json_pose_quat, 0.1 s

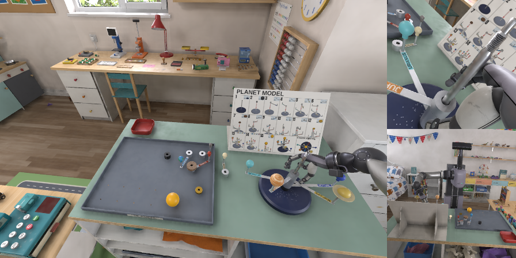R 436 -419 921, -6 37 -93, 99 16 0, 52, tips 13 7 105, 21 72 105, 5 71 105, -9 34 51. Base. Head -8 41. Camera 134 -15 1438, 75 -10 -65, -14 -99 0
{"arm": {"position": [0.436, -0.419, 0.921], "rotation": [0.145, -0.635, -0.748, -0.124], "gripper": 0.052, "thumb": [0.013, 0.007, 0.105], "index": [0.021, 0.072, 0.105], "middle": [0.005, 0.071, 0.105], "ring": [-0.009, 0.034, 0.051]}, "base": [0.000, 0.000, 0.000], "head": [-0.139, 0.714]}

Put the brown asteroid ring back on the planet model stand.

{"arm": {"position": [0.436, -0.419, 0.922], "rotation": [0.145, -0.636, -0.748, -0.124], "gripper": 0.055, "thumb": [0.013, 0.005, 0.105], "index": [0.020, 0.073, 0.105], "middle": [0.005, 0.073, 0.105], "ring": [-0.009, 0.034, 0.054]}}
